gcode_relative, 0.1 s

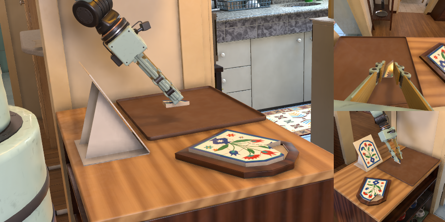R 529 767 86, 60 -8 -80, -16 -99 -2, 32. Camera 151 -516 439, 26 92 -29, 95 -29 -7

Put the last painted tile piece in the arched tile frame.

G91 G1 X8.4 Y-24.8 Z0.4 A0.1 B-0.1 C-4.9 S17.0
